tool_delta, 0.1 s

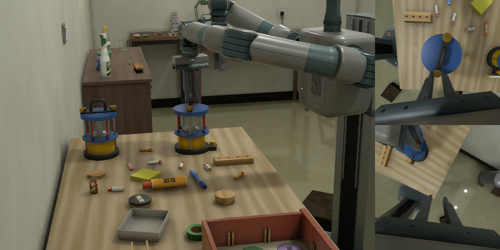R 119 421 2150, 0 100 0, -44 0 90, 35. L 1 506 1976, 0 100 0, -95 0 -31, 23. Base. Camera 688, -1 30 96, 100 3 0

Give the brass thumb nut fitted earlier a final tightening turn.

R500500500 L500498500500500527489 B500500500
